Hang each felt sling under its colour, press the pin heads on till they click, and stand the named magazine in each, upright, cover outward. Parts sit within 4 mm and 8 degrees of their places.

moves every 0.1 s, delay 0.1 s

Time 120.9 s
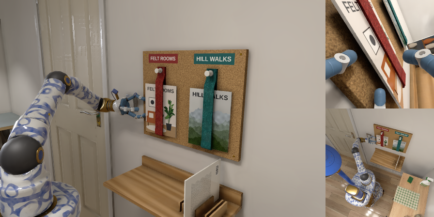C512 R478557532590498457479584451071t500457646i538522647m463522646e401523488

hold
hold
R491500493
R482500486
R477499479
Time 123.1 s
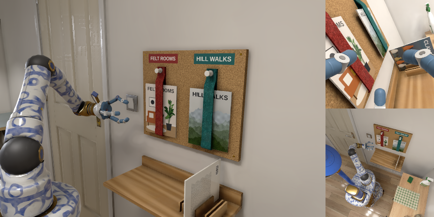C512 R460557511590498457479584451071t500457646i538522647m463522646e392507475

done
